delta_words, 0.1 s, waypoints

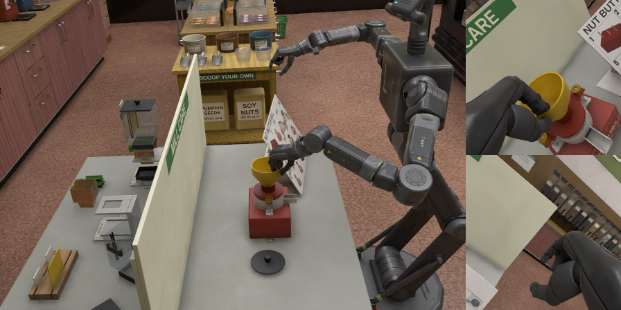R 143 772 2053, -50 87 -3, -86 -50 -4, 22, tips 15 21 124, 15 73 125, 7 43 74, -10 40 66, -22 39 60. L 104 892 1408, -17 98 14, 83 22 -51, 0, tips 14 -38 124, 23 -50 126, 5 -52 125, -10 -43 56, -22 -42 51. Base. Camera 1133, -3 50 86, 100 7 0

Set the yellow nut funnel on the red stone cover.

R right 0 tipaway 0 close 1t500500500m500500500r500500498l500500500 L down 5t503481493i497510496m500508496r500500500l500500500 B500500500
